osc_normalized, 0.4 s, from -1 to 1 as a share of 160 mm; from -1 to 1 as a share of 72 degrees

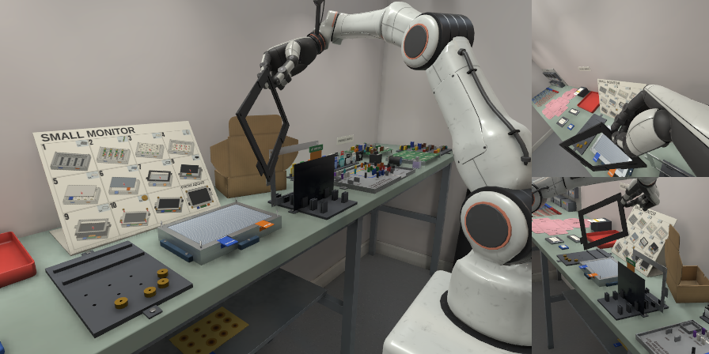R 621 -55 383, -33 73 -60, 94 32 -13, 0, tips 21 57 175, 32 75 178, 9 74 177, -14 61 79, -31 60 72. Base. Camera 30 610 339, 66 -71 -25, -73 -68 -2

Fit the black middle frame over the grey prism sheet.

[-0.244, 0.475, -0.196, -0.172, 0.038, 0.225, 1.00, 0.000, 0.000, 0.000, 0.000, 0.000, 0.000, 0.000, 0.000, 0.000, 0.000, 0.000, 0.000, 0.000, 0.000, 0.000, 0.000, 0.000, 0.000]
